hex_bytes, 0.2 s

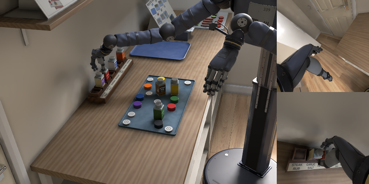R -280 864 1585, 0 100 0, -76 0 65, 44, tips 14 18 124, 24 77 125, 6 76 125, -10 42 60, -22 41 54. L 241 617 980, 0 100 0, 72 0 70, 96, tips 15 12 123, 21 -106 124, 4 -106 125, -13 -107 122, -28 -104 102. Base. Camera 1882, -4 54 84, 100 7 0

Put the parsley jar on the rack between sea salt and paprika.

80262376F8008008007D080C7DE80080081E80080D81E8018018007F480A7E8820800800800800800800000800800800800800800800800800800800800800800800800800800
